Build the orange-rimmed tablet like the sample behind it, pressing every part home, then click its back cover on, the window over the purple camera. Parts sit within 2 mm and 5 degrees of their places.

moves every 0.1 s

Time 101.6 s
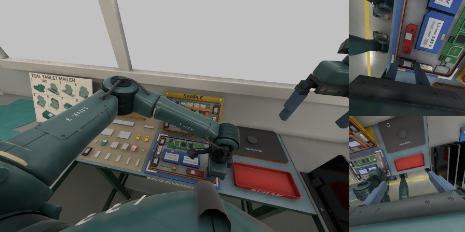C544 R580551304499600501598501479110e628515247 L534621303499600500521500598039e465545322 E512543

hold
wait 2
L500501500
L500500500500500500510
L500500500500500500503
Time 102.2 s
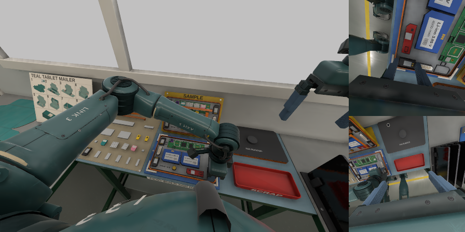C544 R580551304499600501598501479110e628515247 L534621303499600499521501598044e465545322 E512543

L500500500
L500498500
L501496500501500500500
L501496500
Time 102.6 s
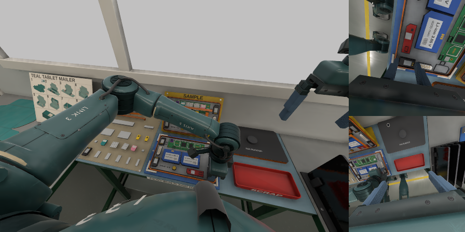C544 R580551304499600501598501479110e628515247 L534620303499600500521500598042e465544322 E512543

hold
hold
L500500500500500501476
hold
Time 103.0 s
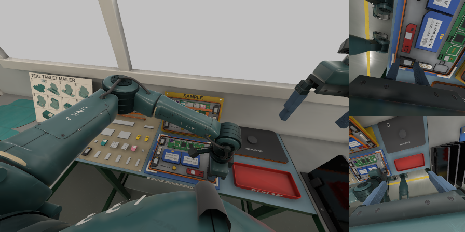C544 R580551304499600501598501479110e628515247 L534619303498600500521500598032e466544322 E512543

L500500500500500500500
hold
hold
L500502500
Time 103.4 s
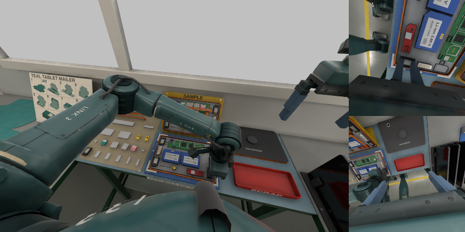C544 R580551304499600501598501479110e628515247 L534619303499600500521500598018e465544322 E512543

L500504500
L500505500
L500504500
L500503500
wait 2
L500501500
L500498500
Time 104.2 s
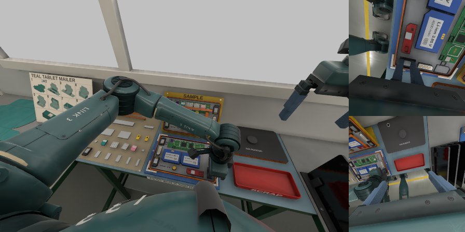C544 R580551304499600501598501479110e628515247 L534621303499600500521500598018e466545322 E512543

L499493500
L496488501500498500500
L484486503500491500500
L470487506500484500530
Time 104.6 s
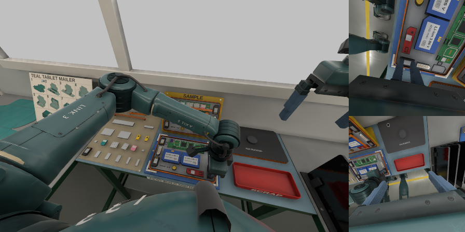C544 R580551304499600501598501479110e627515247 L531617303499600500516500599018e462542323 E512543

L456491508500476500500
L447495510500470500500
L443498510500465500500
L443499510500463500500
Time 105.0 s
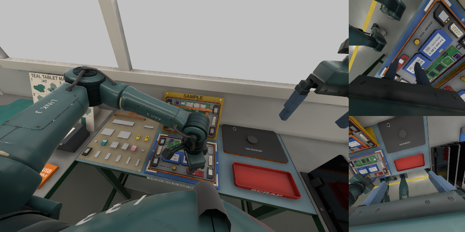C544 R580551304499600501598501479110e628515247 L510614307499600500475500597046e441540325 E512543

L446500510500463500500e444497491
L449501510500463501500e447497488
L451501509500462501500e449496485
L452501509500462500500
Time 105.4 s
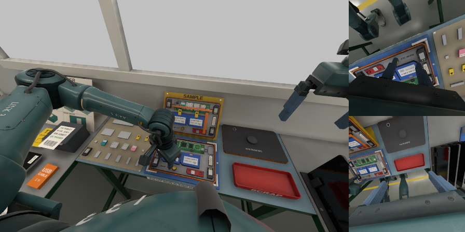C544 R580550304499600501598501479110e628515247 L488613311499600500428500569048e417538320 E512543

L453498509500463500500
L453499508500463501500
L453500508500462501500
L454501509500462500500e459497467
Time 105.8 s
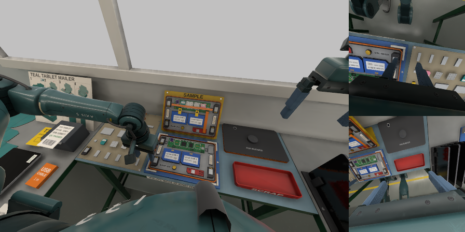C544 R580549304499600501598501479110e627514247 L469612314499600500402499521048e397538308 E512543

L454500509500463500500
L454500509500463500500
L453500509500463500500
L451500509500463500500
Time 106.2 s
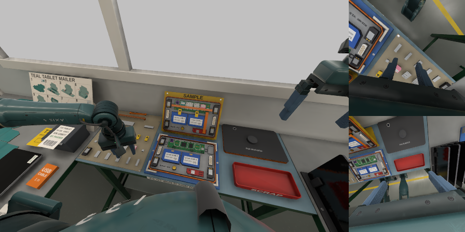C544 R580550304499600501598501479110e628515247 L449613318500600500406500467048e382538292 E512543

L450500509500463501500
L448500509500463501500
L446500510500463500500
L444501510500464500500
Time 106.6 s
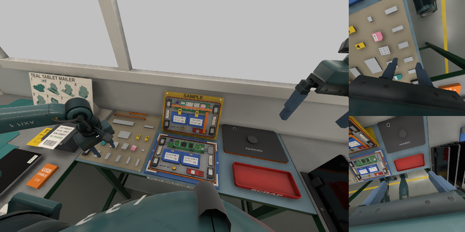C544 R580550304499600501598501479110e628515247 L427613322500600500437500423048e373537275 E512543

L447502510500468500500
L453503509500473500500
L463505507500481501500
L474507505500487501500
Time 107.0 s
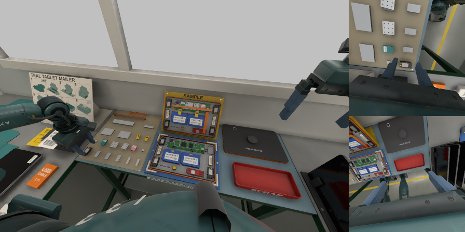C544 R580550304499600501598501479110e628515247 L407615325500600499472499404048e370537265 E512543

L486508503500493500500
L494508501500497500500
L498506501
hold
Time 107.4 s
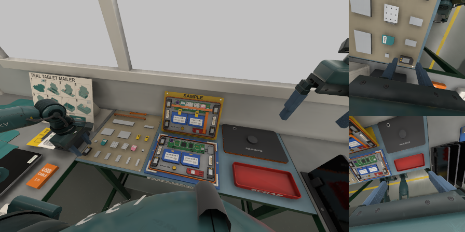C544 R580550304499600501598501479110e628515247 L403617326500600499479499402048e370537265 E512543

L500500500
hold
hold
hold
L500500500500499500500
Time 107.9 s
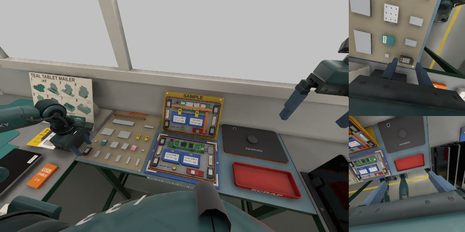C544 R580550304499600501598501479110e628515247 L403618326500600499479499402048e369537265 E512543

hold
hold
L500505500
L500509500
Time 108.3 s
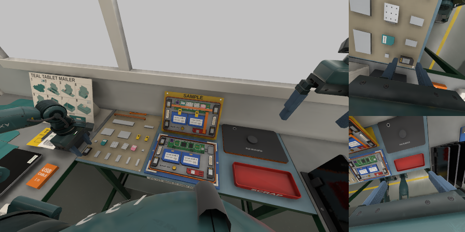C544 R580550304499600501598501479110e628515247 L403619326500600499479499402048e370537265 E512543

L500510500
L500507500
L500504500
L500502500
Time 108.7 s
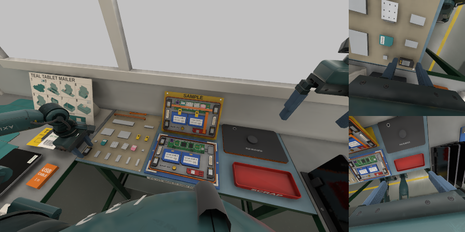C544 R580550304499600501598501479110e628515247 L403621326500600499479499402048e370537266 E512543

hold
hold
L500500500500500500488
hold
hold
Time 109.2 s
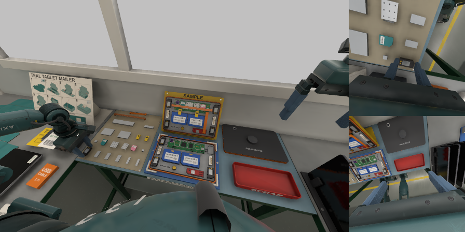C544 R580550304499600501598501479110e628515247 L403622326500600499479499402041e370537267 E512543

hold
hold
L500500500500500500496
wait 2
L500496500
L502491500500501500500
L511484500500507500500
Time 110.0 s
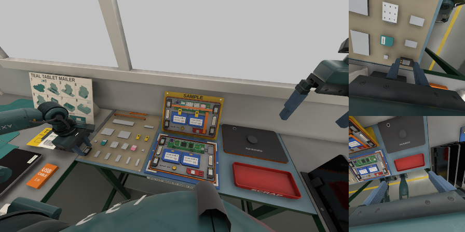C544 R580550304499600501598501479110e628515247 L404619326500600499478499402035e370537266 E512543

L515484500500510500500
L510492500
hold
hold
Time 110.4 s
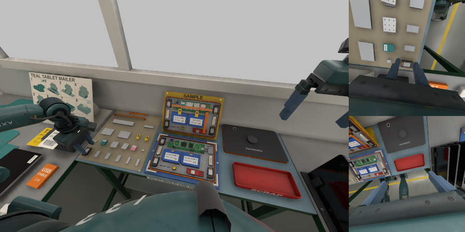C544 R580550304499600501598501479110e628515247 L408616326500600499470499404035e370537267 E512543

L500500500
hold
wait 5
L494500500500497500513
L489500499500495500500
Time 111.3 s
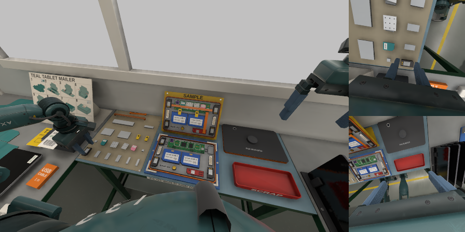C544 R580550304499600501598501479110e628515247 L407616326500600499472499404039e370537266 E512543

L490501499500495500500
L495502500500497500500
L497504500500497500500
L497506500500497500500
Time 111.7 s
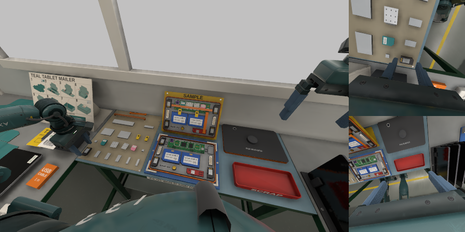C544 R580550304499600501598501479110e628515247 L404617326500600499478499402048e369537265 E512543

L498504500500498500500
L499502500
L500500500
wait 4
L500504500
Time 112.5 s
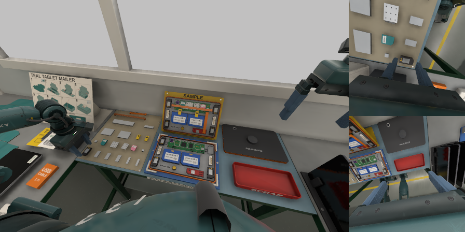C544 R580550304499600501598501479110e628515247 L403618326500600499479499402048e369537265 E512543

L500509500
L500510500
L501508500
hold
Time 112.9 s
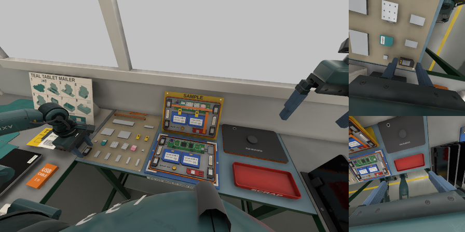C544 R580550304499600501598501479110e628515247 L403621326500600500479499402048e370537266 E512543

L500502500
L500501500
hold
hold
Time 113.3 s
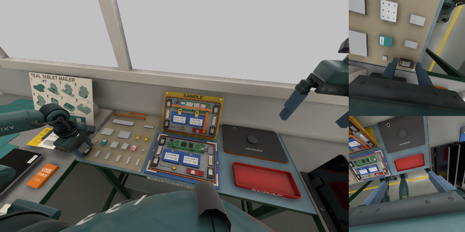C544 R580550304499600501598501479110e628515247 L404622326500600499479499402048e370537267 E512543

L500500500500500499488
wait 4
L500500500500500500496
hold
hold
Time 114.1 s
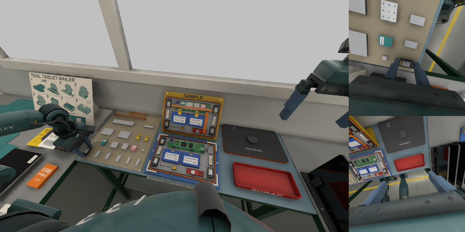C544 R580550304499600501598501479110e628515247 L404622326501600499479500402039e370537266 E512543

L500496500
L502490500500502500500
L511484500500507500500
L523481500500514501500
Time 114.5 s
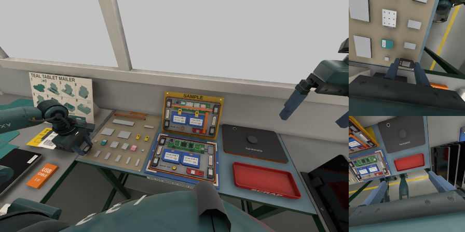C544 R580550304499600501598501479110e628515247 L405618326501600499475500403039e370537266 E512543

L541484501500523500500
L554489501500530500500
L560495501499534500500
L560499501500536500500
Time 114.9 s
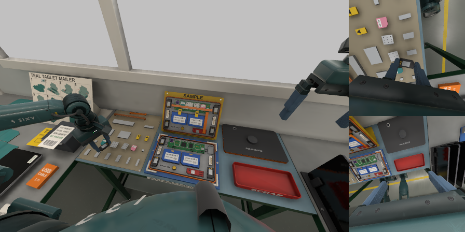C544 R580550304499600501598501479110e628515247 L429613326500600499434499425039e373538277 E512543

L558500501500538499500e522504543
L556500500500538499500e526501543
L554500500500539499500e530502542
L552500501500539500500e533504540
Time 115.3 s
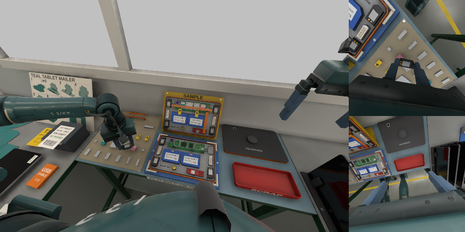C544 R580550304499600501598501479110e628514247 L452613327500600499404500472039e384539295 E512543

L551500501500538500500e536503538
L550500501500538499500e537503534
L550500501500538499500e538502531
L550500501500538499500e542501529
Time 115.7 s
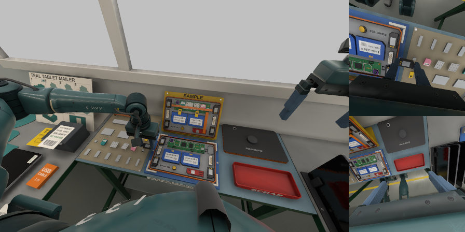C544 R580550304499600501598501479110e628514247 L473613327500600498404500528039e400541310 E512543

L550500501500538500500
L550500501500539500500
L552500500500539499500
L553500501500538499500
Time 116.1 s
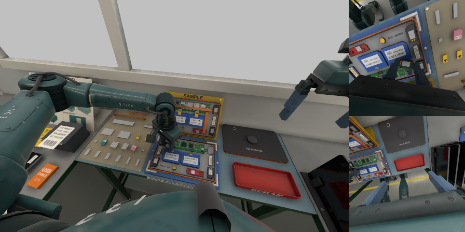C544 R580550304499600501598501479110e628515247 L495614328499600498434501575039e420542320 E512543

L554500501500538499500
L556500501500539500500
L558500501501538500500
L559500501501536499500
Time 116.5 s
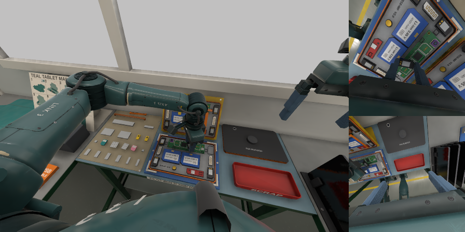C544 R580550304499600501598501479110e628515247 L519614328498600499483500599039e444543324 E512543

L555502500500531499500
L549503500500525499500
L537506501500518499500
L524507501501512499500
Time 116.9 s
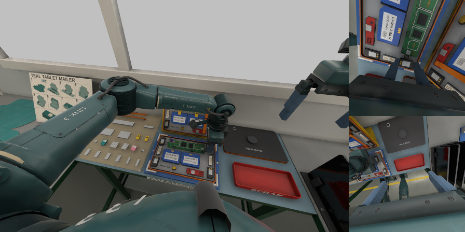C544 R580550304499600501598501479110e627515248 L537616328498600499517501599039e464545322 E512543

L512508501501506500500
L505507501500503500500
hold
hold
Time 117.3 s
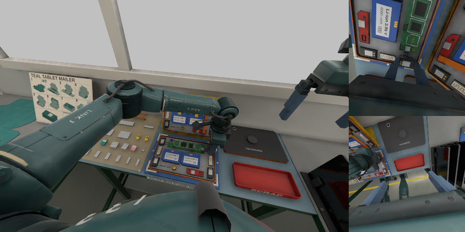C544 R580550304499600501598501479110e628515247 L539618328498600499521501598039e468547320 E512543

L499500500
hold
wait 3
L500503500
L499506500
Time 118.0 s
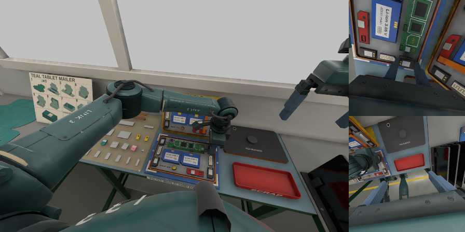C544 R580550304499600501598501479110e628515247 L539619328498600499521501598039e468547321 E512543

L499506500
L500504500
L500504500
L500504499
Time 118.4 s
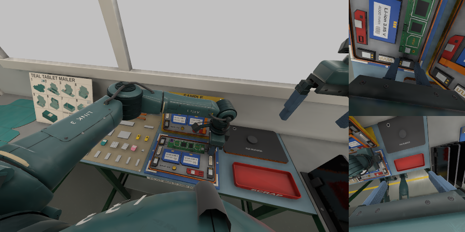C544 R580550304499600501598501479110e628515247 L539620328499600499521501598039e468548320 E512543

hold
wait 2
L500500500
L500500500500500500510
L500500500500500500503
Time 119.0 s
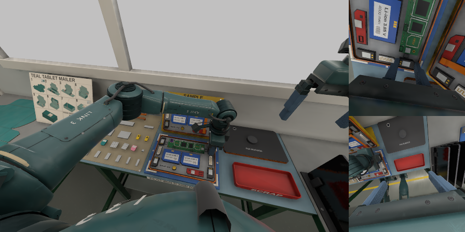C544 R580550304499600501598501479110e628515247 L539620328499600500521501598044e468548320 E512543

L500499500
L500498500
L501496500
hold
